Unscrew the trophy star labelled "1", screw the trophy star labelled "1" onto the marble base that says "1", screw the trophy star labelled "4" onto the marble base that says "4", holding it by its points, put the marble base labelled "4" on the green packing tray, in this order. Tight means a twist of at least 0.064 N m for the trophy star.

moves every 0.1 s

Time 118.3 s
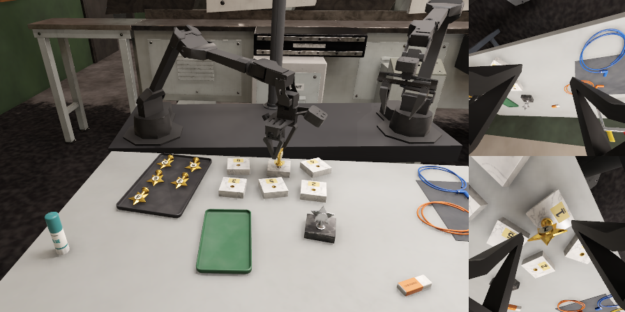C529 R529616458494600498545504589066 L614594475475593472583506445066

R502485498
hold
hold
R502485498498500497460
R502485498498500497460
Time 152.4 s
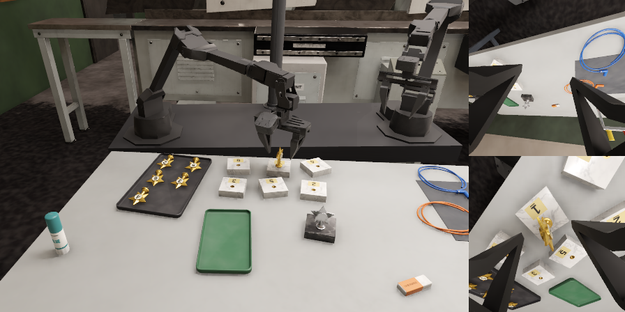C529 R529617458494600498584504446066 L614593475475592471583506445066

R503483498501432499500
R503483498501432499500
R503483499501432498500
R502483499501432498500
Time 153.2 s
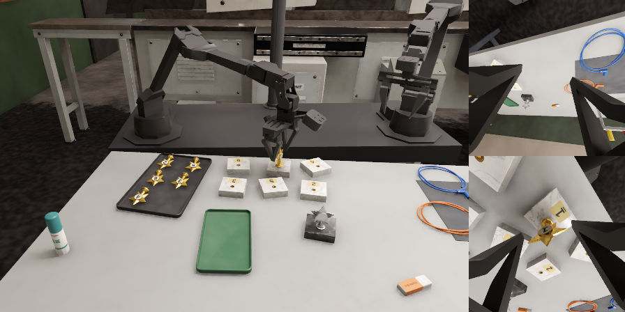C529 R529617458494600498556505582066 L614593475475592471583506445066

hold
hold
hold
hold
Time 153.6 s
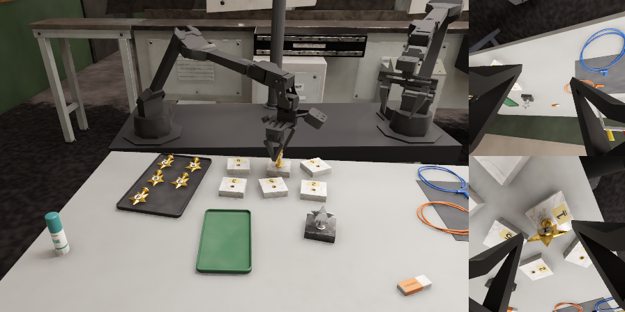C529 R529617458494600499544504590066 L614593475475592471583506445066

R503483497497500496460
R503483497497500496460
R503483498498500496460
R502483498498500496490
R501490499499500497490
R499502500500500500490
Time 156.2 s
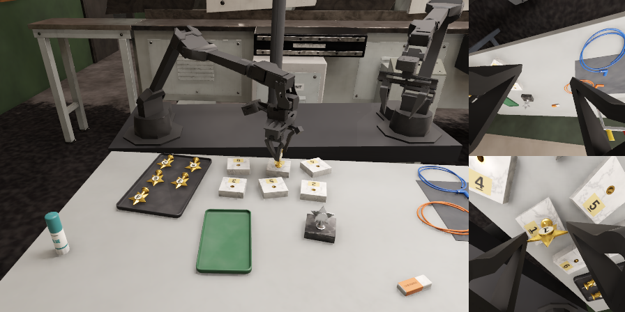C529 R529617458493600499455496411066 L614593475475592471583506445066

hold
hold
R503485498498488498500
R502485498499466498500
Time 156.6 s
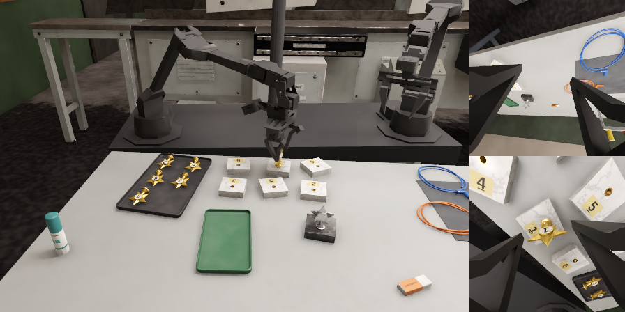C529 R529617458493600499457496410066 L614593475475592471583506445066

R502485498501446499500
R502485499501435499500
R502485499501432499500
R502486499501432499500
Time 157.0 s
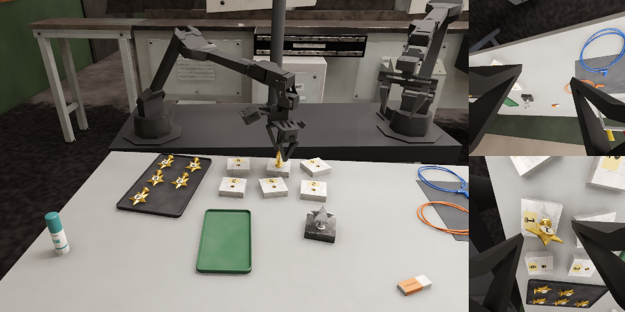C529 R529617458493600498531500405066 L614593475475592471583506445066

R502485499501432499500
R502485499501432499500
R503484499501431499500
R503484499501431499500
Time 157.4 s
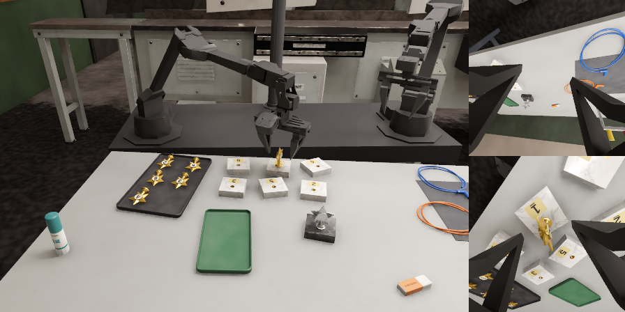C529 R529617458493600498589505454066 L614593475475592471583506445066

R503484499501431499500
R502483499501431498500
R502484499502431498500
R502483499502432498500
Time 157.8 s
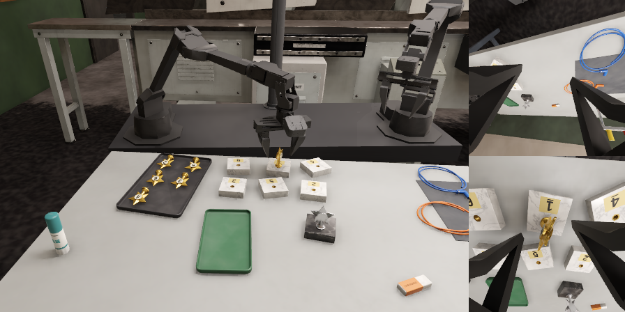C529 R529618458494600498597507522066 L614593475475592471583506445066

R502483499501432498500
R502483498501432498500
R502482498500444498500
R502482498499464498500
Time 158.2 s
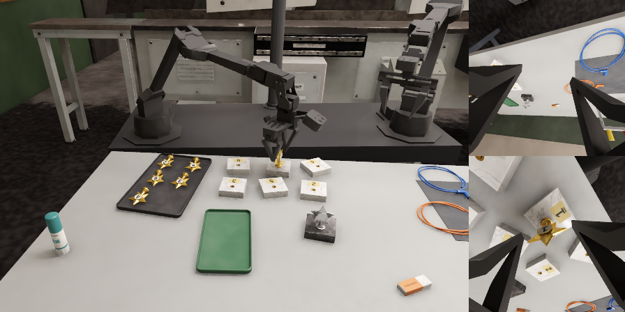C529 R529618458494600499550504586066 L614593475475592471583506445066

hold
R502482498498495497500
hold
hold
R502482499498500497460
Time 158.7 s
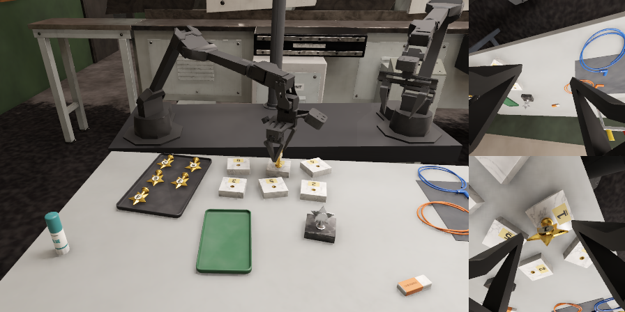C529 R529618458494600498543504590066 L614593475475592471583506445066

R502482499498500497460
R502482499498500496460
R502482499498500496490
R501489500499500498490
R499501502501500500490
R499507503500512501500
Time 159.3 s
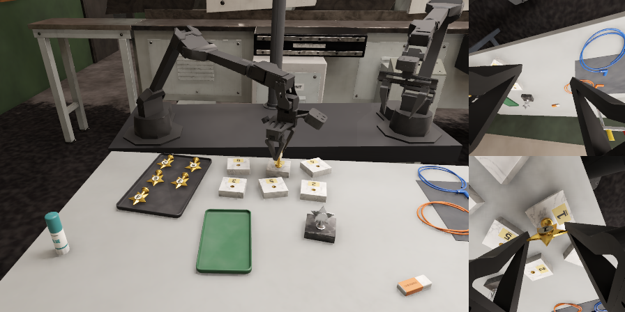C529 R529618458494600498543504590048 L614593475475592471583506445066

R499508503499534501500
R499508503498554500500
R498508502497564500500
R498508502497568500500
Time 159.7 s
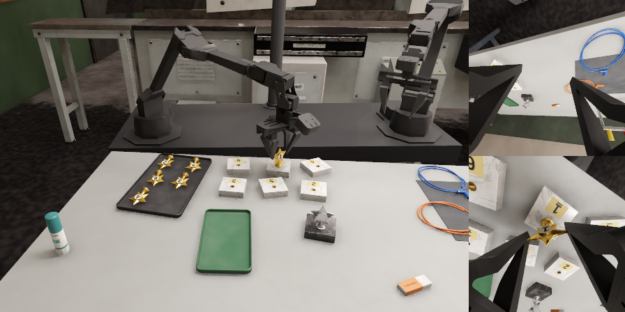C529 R529618458494600498586506551048 L614593475475592471583506445066

R499508502497568501500
R499508502497569501500
R499508502496568501500
R499508502496568501500
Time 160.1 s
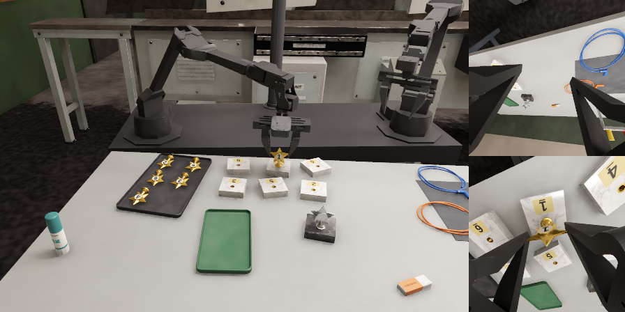C529 R529618458493600498597506475048 L614593475475592471583506445066

R499508502496568501500
R500508502496568501500
R500508502496568501500
R500507502496568501500
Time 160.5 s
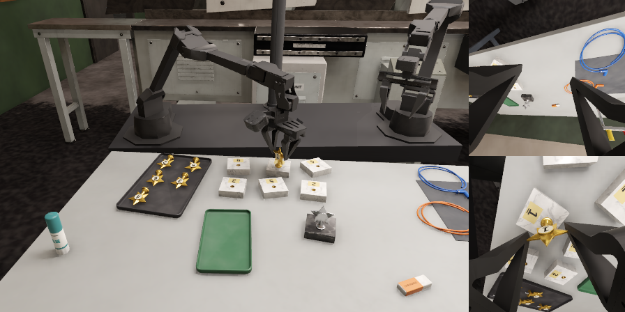C529 R528618458493600499550502414048 L614593475475592471583506445066

R501508502496568501500
R501508501496568501500
R501508501496568501500
R501500500496556499500
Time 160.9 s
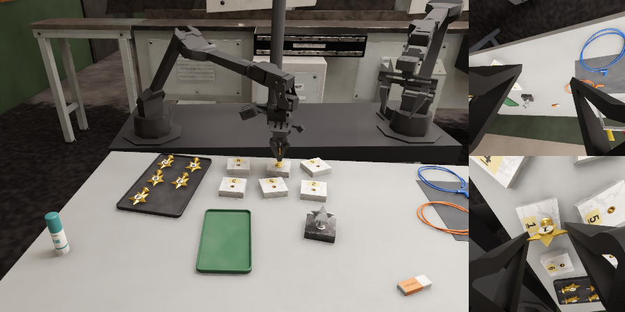C529 R528618458493600499475498403048 L614593475475592471583506445066

R502487497496536497500
R502480496496516497518
R502479496
hold
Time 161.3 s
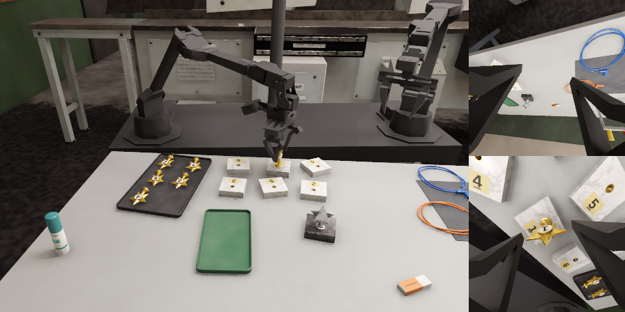C529 R528617458492600499455496411066 L614593475475592471583506445066

R503481496497501496500
R503482497498488497500
R503482497499466497500
R504483498501446497500
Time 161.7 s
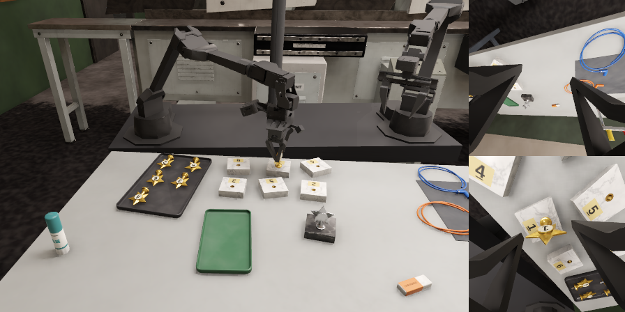C529 R528617458492600499467497406066 L614593475475592471583506445066

R504483498501436498500
R504483498501433498500
R504483498501432498500
R504483498501431498500
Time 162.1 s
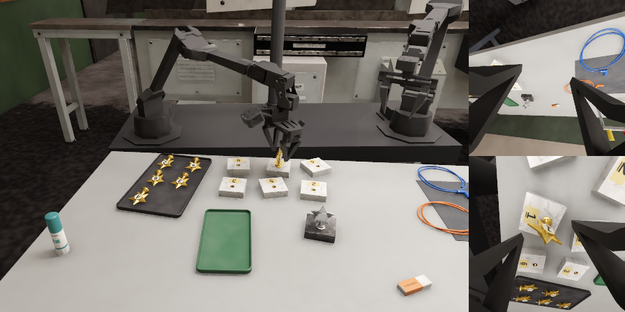C529 R528617458492600499540502408066 L614593475475592471583506445066

R504484498501431498500
R504484499501432498500
R503484499501432498500
R503484499502432498500
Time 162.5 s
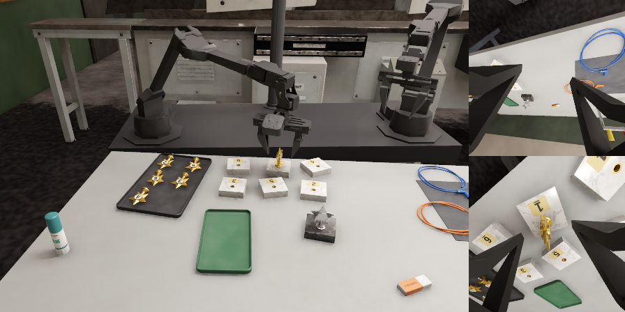C529 R529617458493600498596506473066 L614593475475592471583506445066

R502483500502432498500
R502483500502432498500
R502483499501432498500
R502483499501432498500
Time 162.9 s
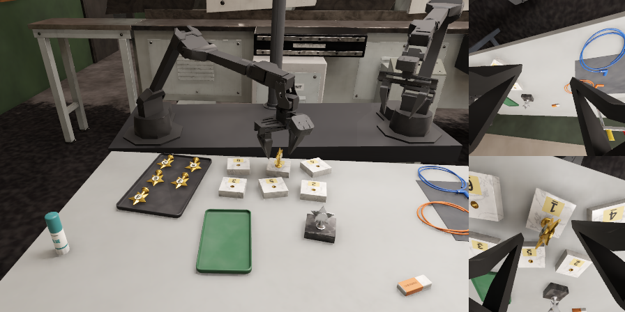C529 R529618458493600499587506549066 L614593475475592471583506445066

R502483499501432498500
R502482499501443498500
R503482499500464497500
hold
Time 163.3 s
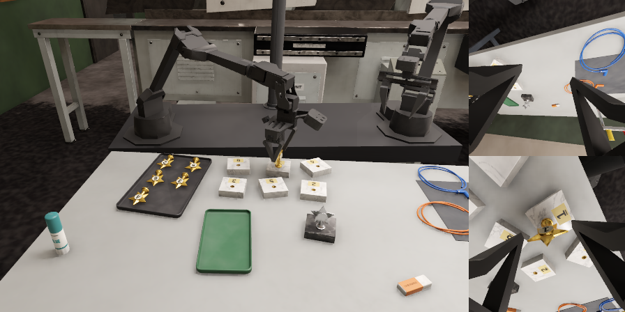C529 R529618458493600499545504589066 L614593475475592471583506445066

hold
hold
hold
R502482498497500497460
R502482498497500497460
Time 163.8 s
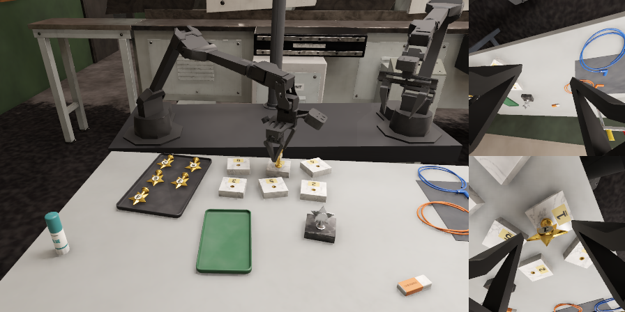C529 R529618458494600499543504590064 L614593475475592471583506445066

R502482498497500497460
R502482499498500497490
R502489499499500498490
R500501501500500500490
R500508501500512501500
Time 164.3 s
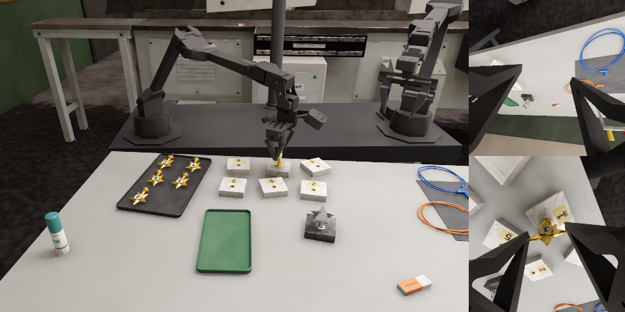C529 R529618458493600499544504590049 L614593475475592471583506445066

R500509501499534501500
R500509502497554501500
R499509502496565501500
R499509502496568501500
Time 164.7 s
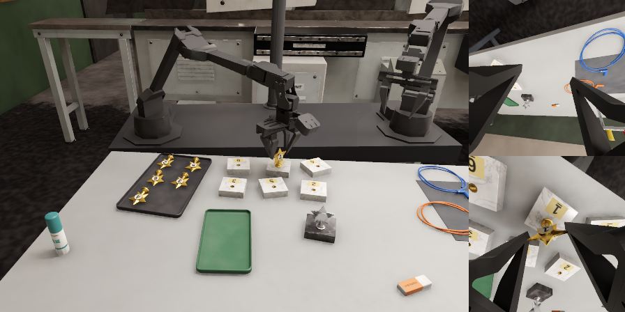C529 R529618458493600499581506559049 L614593475475592471583506445066

R499509502496568501500
R499509502496568501500
R500509502496568501500
R500509502496568501500
